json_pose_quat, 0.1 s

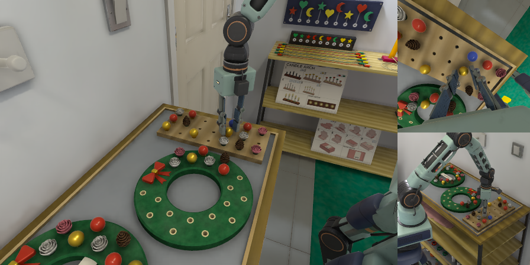R 489 83 62, 0 -1 -100, -45 -89 1, 35. Base. Camera 173 592 471, 53 -61 -59, -75 -66 1
{"arm": {"position": [0.489, 0.083, 0.062], "rotation": [0.004, 0.973, -0.232, 0.000], "gripper": 0.035}, "base": [0.000, 0.000, 0.000]}

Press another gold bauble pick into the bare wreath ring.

{"arm": {"position": [0.490, 0.084, 0.056], "rotation": [0.003, 0.973, -0.232, 0.001]}}
